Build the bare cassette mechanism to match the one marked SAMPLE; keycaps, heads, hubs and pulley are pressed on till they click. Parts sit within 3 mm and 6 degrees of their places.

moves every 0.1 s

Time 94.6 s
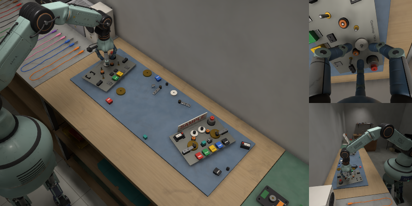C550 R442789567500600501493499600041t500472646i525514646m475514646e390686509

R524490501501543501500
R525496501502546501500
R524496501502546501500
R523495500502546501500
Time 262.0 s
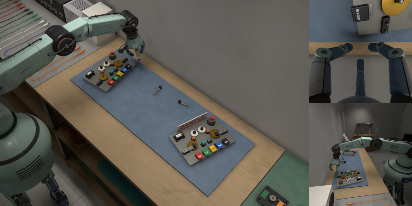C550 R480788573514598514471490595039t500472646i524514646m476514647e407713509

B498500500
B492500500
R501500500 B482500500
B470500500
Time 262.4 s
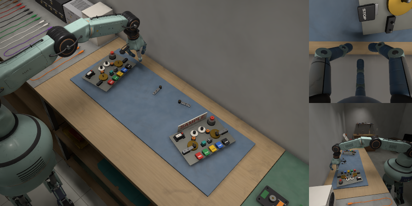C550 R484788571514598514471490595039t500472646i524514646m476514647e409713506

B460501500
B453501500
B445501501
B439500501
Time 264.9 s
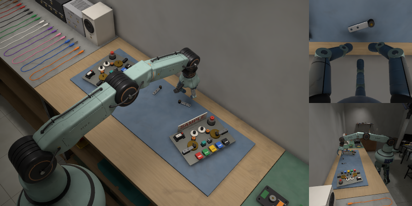C550 R546788508514598515471490595037t500474646i523513646m477513647e472713443

Rt500502500i498499500m502499500
Rt500506497i491495496m509495496
Rt500502500i498499500m502499500
Rt500509497i490494496m511494496
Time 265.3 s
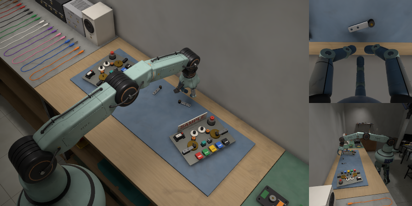C550 R546788508514598515471490595018t500482645i514508645m485508645e472713443

Rt500513495i485491492m516491492
Rt500498501i502501501m499501501
Rt500499501i501500501m500500501
Rt500493504i507505505m493505505
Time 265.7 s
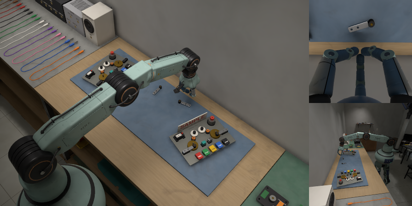C550 R546788508514598515471490595005t500487644i509505643m492504643e472713443

R500502500t500501500i499500500m502499500
R500506499t500507497i491495495m509495495
R500510498t500500501i502501501m497501501
R501514498501501500500t500497502
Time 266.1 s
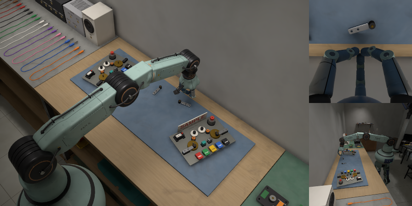C550 R546791508514598514471490595002t500489644i508504643m493503643e473713443

R501517498i506504504
R501518498
R500517498
R498515497
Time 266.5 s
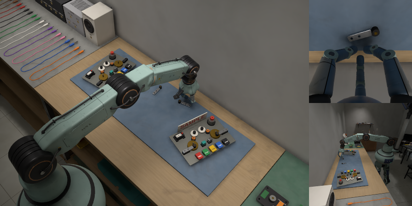C550 R546798507514598515472489595016t500484647i514508647m486507646e473716443

R495510495500500499500
R491505491
R489502489
R491499490
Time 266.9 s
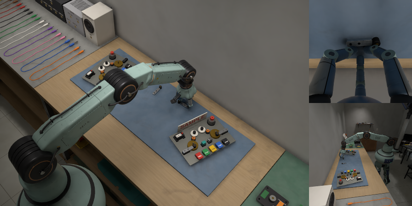C550 R543801504515598515472489595016t500484647i514508647m486507646e471708443

R493500493
hold
hold
R501499501
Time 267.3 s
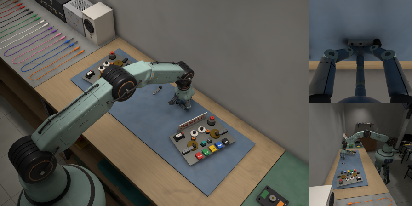C550 R541801502515598515472489595016t500484647i513508647m486507646e471705442

R502496502
R502489502
R501482501
R500480500
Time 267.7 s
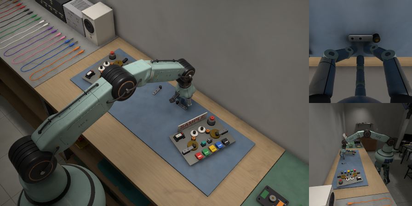C550 R542796502515598515472489595016t500484647i513508647m486507646e470703442

R500483500
R500490500
hold
hold
hold
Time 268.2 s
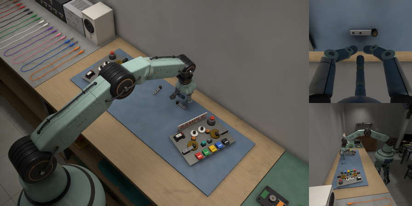C550 R542792502515598515472489595016t500484647i513508647m486507646e470701441

Rt500497501i503502501m497502501
Rt500481505i517509505m483510505
Rt500460506i537521506m464521506
Rt500448502i544525502m457525502
Rt500457497i543525495m457525495
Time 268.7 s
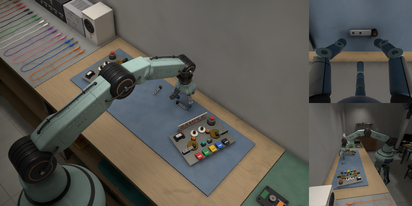C550 R542792502515598515472489595068t500457653i536521653m464520653e470701441

Rt500472494
Rt500484495
hold
hold
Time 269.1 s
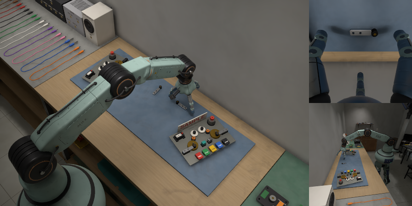C550 R542792502515598515472489595142t500419647i570540647m430540647e470701441

R498496498500512504500t500510500i492496500m508496500
R496492497500525507500t500514500i490494500m510494500
R494496495500536509500i491495500m510495500
R493503494499544511500t500508499i492495499m509495499
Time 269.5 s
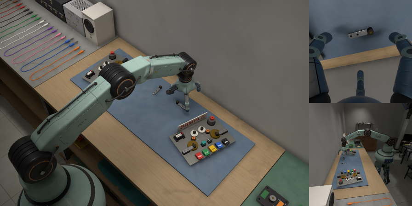C550 R540790501511599511505488599125t500430647i561535647m439535647e470701442

R494511495498548511500t500506500i491495500m509495500
R497515497497546510500t500505500i491495500m510494500
R499517499497533507500t500506500i490494500m510494500
R500517500498519504500t500507500i491494500m510494500
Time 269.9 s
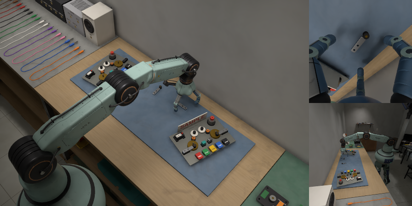C550 R538796499502600503564497577104t500437647i551530647m450529647e473713443

R499511500t500507500i491494500m510494500
R499504500500502500500t500508500i490494500m510494499
R500500500t500508499i490495496m510494494
Rt500508500i489494492m510494490
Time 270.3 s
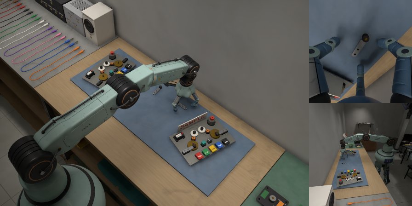C550 R538798499501600502569498572083t500445647i541523647m460523646e473716443

Rt500508500i490494488m511494487
Rt500512495i490494489m510494491
Rt500512492i490495493m508495495
Rt500512490i497498497m503498499
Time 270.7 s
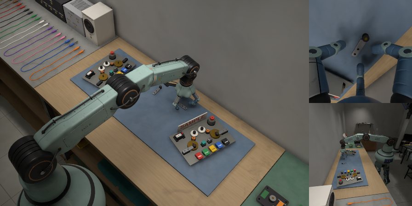C550 R538798499501600502569498572051t500460642i527515634m474515633e473716443

Rt500513490i497498499m503498499
Ri498499500m502499500
Rt500506498i499500500m501500500
Rt500496504i495497498m505497498
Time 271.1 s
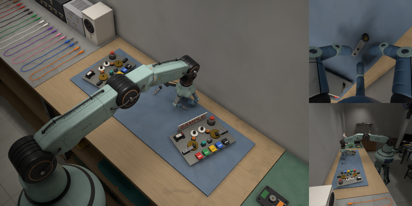C550 R538798499501600502569498572038t500472633i524514633m477513633e473716443

R500501500t500493503i499499500m501500500
R500503500t500500498
R500505500t500504496m498501501
R500505501
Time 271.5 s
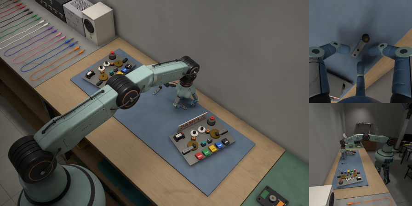C550 R538800499501600502569498572038t500470634i522512633m478513632e473717443

R500505500t500504499
R500506500
R500506500
R500506500
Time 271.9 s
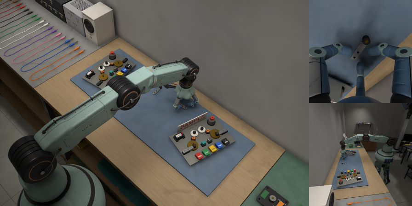C550 R538802499501600502569498572036t500474632i522513633m478513633e474719443

R500506500
R500505500
R500505500
R500506500
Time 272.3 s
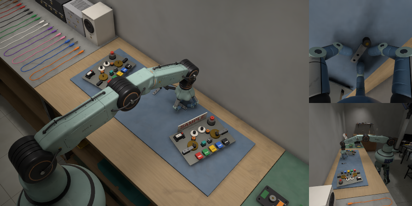C550 R538804499501600502569498572036t500474632i522513633m478513633e474720443

R500506500
R500505500
R500500500
hold
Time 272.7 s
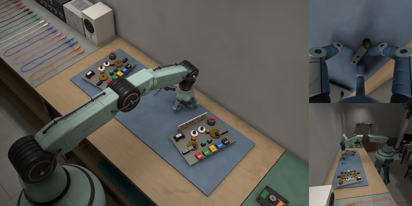C550 R538805499501600502569498572036t500474632i522513633m477513633e474721443

hold
hold
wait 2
Rt500504500i496498500m504498500
hold
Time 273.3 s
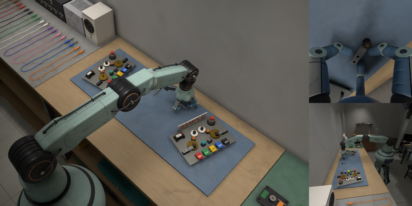C550 R538805499501600502569498572033t500476632i521512633m479512633e474721443

R500501500t500504500i495498500m504498500
Rt500503500i495497500m504497500
R500502500t500503500i495497500m504497500
Rt500503500i495497500m504497500
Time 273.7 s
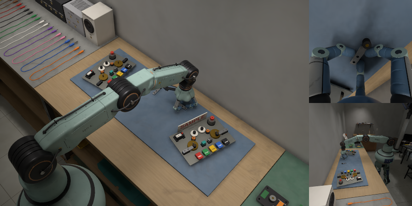C550 R538806499501600502569498572022t500480632i515509633m483509633e474721443

Rt500503500i495497500m504498500
R500501501t500499501i495497500m504498500
Ri500500499m505498500
R500502500i501500499m505497500
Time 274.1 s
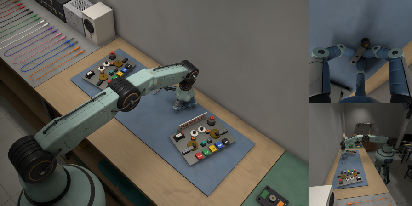C550 R538805499501600502569498572017t500480633i512507633m487508633e474721444

Rt500499500m505497500
Rm504497500
Rt500501500i499499500m501499499
Rt500504499i496498498m502498498
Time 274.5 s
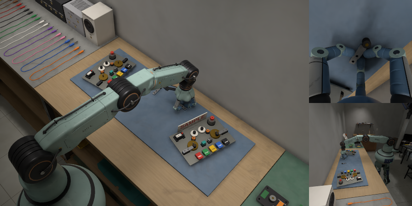C550 R538806499501600502569498572016t500479632i513508632m490507633e474721443

R499501500t500505498i495497497m503497497
hold
hold
Rt500504499i499498500
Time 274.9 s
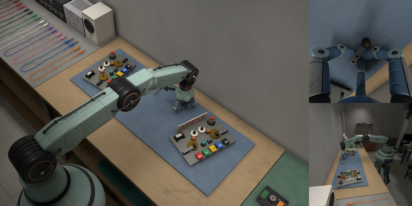C550 R538806499501600502569498572013t500480632i510507631m491507632e474721444

hold
R500499500
R500494500500501500500
R499486501500502500500t500504498i500497499m502495497
R490473504500506500500
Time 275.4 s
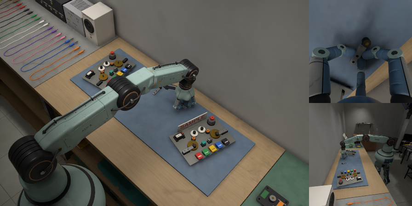C550 R538803499501600502570498571012t500481633i510507632m492507632e473718443

R477463508500511499500
R460467514500516499500
R445478518500520499500
R438489520500524499500
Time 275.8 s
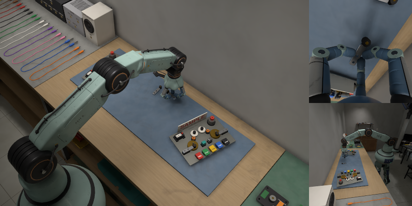C550 R522790505503600503585496553012t500481633i510507632m492506632e462696447

R436496521500526499500
R435499522500528499500m501495498
R435500522501529499500
R435500522501529498500
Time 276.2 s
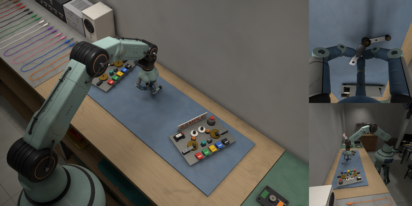C550 R494789514507600501599493515012t500480633i510507632m491506632e445684452

R436499522501529498500
R436499522502528499500
R435500522502527499500
R435500522502526498500
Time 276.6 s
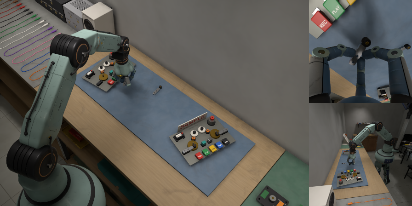C550 R466789524511599500596490473012t500480633i510507631m491506632e429680457

R436501521502524498500t500505497i501497500m501496499
R440501519502519499500
R449501517502514500500
R466506512501510500500
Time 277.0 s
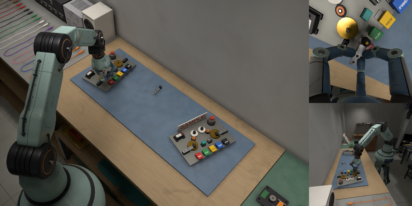C550 R440789532513599500583488446012t500481632i510507632m491506632e415681461

R485512505500505500500
R495510501
hold
R500500500
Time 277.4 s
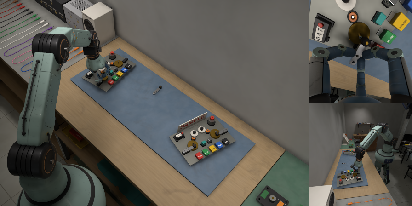C550 R436793533514599499581488442012t500481632i510507632m491506632e413683463

R500500500501500500500
hold
hold
hold
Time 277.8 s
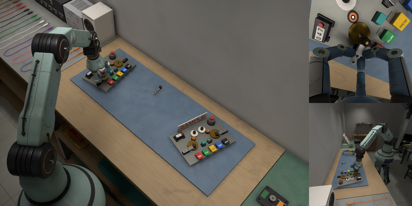C550 R436793533514599500581489442012t500481632i510507632m491506632e413683462

R501501499503500498500
R501502499506499497500
R500503499506499497500
R500504499504499498500
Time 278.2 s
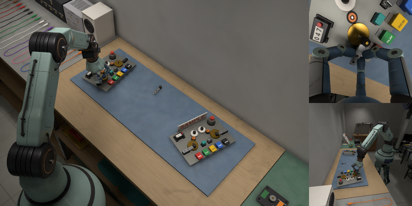C550 R436794533517598507581490443012t500481632i510507632m491506632e412681461

R501505500
R501505500501500499500
R500505500
R499505499
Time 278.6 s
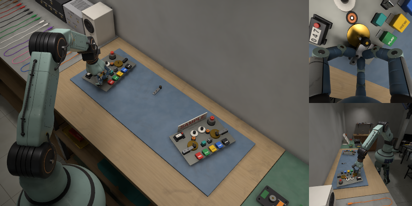C550 R436796533518598508581490443012t500481632i510507632m491506632e412681461

R500506499
R500506500
R500505500
R500504500
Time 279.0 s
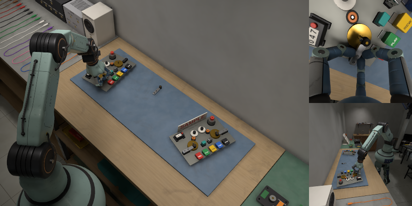C550 R436798533518598508581490443012t500480632i510506632m492506632e412682462

hold
hold
Rt500504498
Rt500501499i500499499m500499499
Rt500499500i501500500m499500500
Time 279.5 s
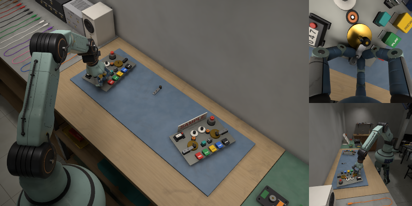C550 R436798533518598508581490443012t500480632i510506632m491506632e412682462

Rt500497500i503502500m497502500
Rt500495500i505503500m495502500
Rt500490501i512507501m486507500
Rt500494500i510505501m488506500
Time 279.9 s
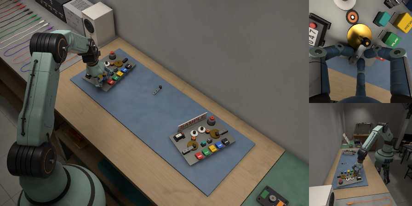C550 R436799533518598508581490443024t500475633i515509632m486509632e412682462

Rt500499500m491504500
hold
R500494500
R501486500500499500500t500501500
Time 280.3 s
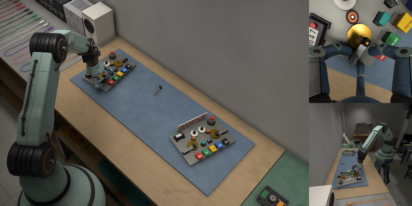C550 R436798533518598508581490443036t500473633i522513633m477513632e412682462

R509476499498493500500
R519471497496484500500
R532479496495471500500
R541492495493459499500
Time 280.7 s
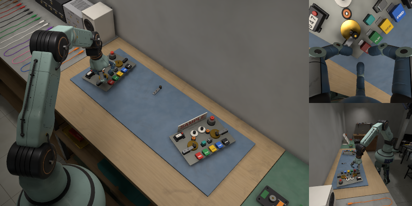C550 R444788532516598508593487465036t500474633i522513633m477513632e416677458

R543500494492454499500
R540501494492453499500
R537500495493452499500
R534500495493452500500
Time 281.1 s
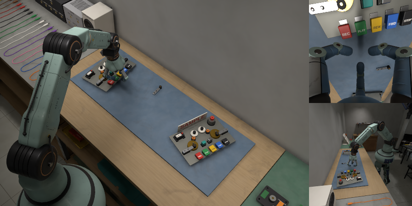C550 R461788529512599506593486533036t500474633i522513633m477513632e426679457

R534500495494452500500
R533501495495452500500
R533500496496453500500
R533500496496453500500
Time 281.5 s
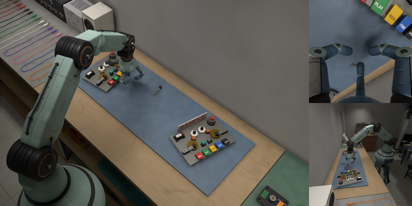C550 R475788527507600505549492587036t500474633i522513633m477513632e435684457

R534500495496452500500
R534501495497453500500
R535503495497453500500
R537505495498452500500
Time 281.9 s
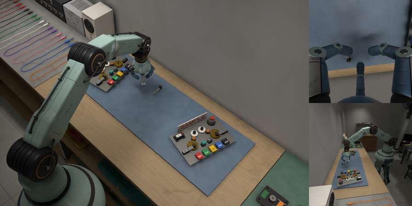C550 R490788525503600504480497598036t500474633i522513633m477513632e445691456

R537513495498453501500
R534521495499457501500
R523525496500467501500
R511521498500479500500
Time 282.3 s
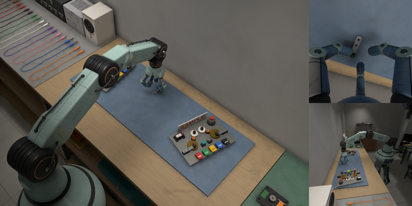C550 R504796523498600502427497568036t500474633i522513633m477513632e455706456

R503512499500490499500
R500504500
hold
hold
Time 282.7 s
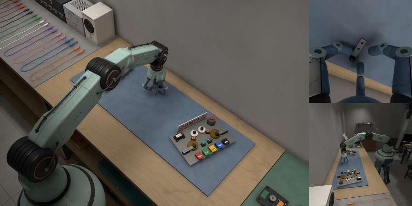C550 R505799523499600502421498561036t500474633i522513633m477513632e456708456

R500500501
R500501501
R501503501
R501504501
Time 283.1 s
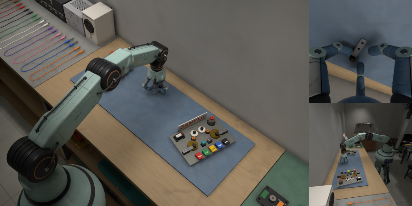C550 R505800523499600502421498562036t500474633i522513633m477513632e456709457

R500505501
R500505501501500500500
R500505500
R500505499
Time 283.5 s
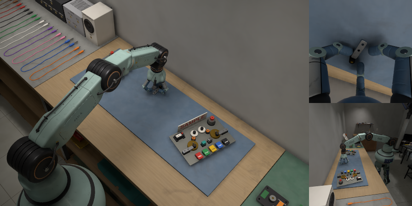C550 R505802524499600503421497562036t500474633i522513633m477513632e456710457

R500506500
R500506500
R500505500
R500505500
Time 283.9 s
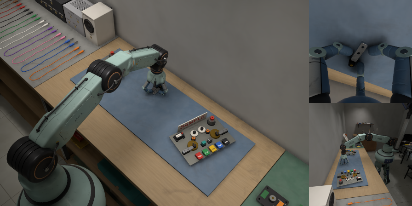C550 R505804524499600503421497562036t500474633i522513633m477513632e456711457

R500506500
R500505500
R500503500
R500500500
hold
